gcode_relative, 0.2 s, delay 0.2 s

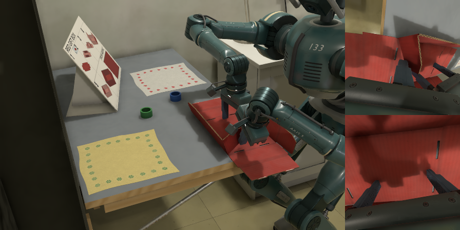R 378 -12 795, 1 0 -100, 0 -100 0, 110. L 440 119 819, -6 -50 -86, -11 -85 51, 0. Base. Camera 1049 950 1488, -36 -79 -49, -89 45 -7

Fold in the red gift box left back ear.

T1 G91 G1 X0.0 Y0.0 Z0.0 A0.0 B0.0 C0.0 S110.0
T2 G91 G1 X8.0 Y14.5 Z-0.4 A0.0 B0.0 C0.0 S1.4
